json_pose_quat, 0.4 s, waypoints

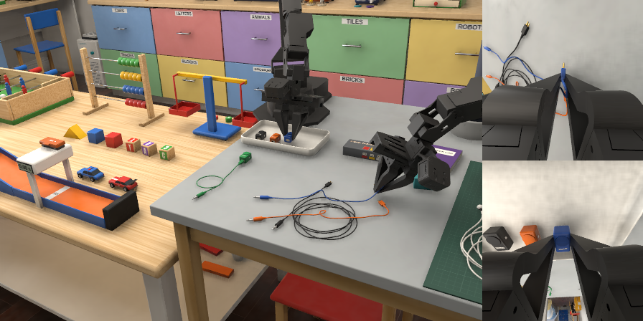R 250 -381 789, 27 2 -96, -1 100 2, 17. L 398 -113 782, 12 -51 -85, -52 70 -49, 4. Camera 1213 101 1275, -75 -49 -45, -52 85 -6
{"right": {"position": [0.250, -0.381, 0.789], "rotation": [0.134, -0.003, 0.991, 0.010], "gripper": 0.017}, "left": {"position": [0.398, -0.113, 0.782], "rotation": [0.015, 0.275, -0.923, 0.270], "gripper": 0.004}}

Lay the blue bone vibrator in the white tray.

{"right": {"position": [0.251, -0.382, 0.782], "rotation": [0.136, -0.004, 0.991, 0.012], "gripper": 0.008}, "left": {"position": [0.398, -0.113, 0.776], "rotation": [0.017, 0.275, -0.922, 0.272], "gripper": 0.000}}
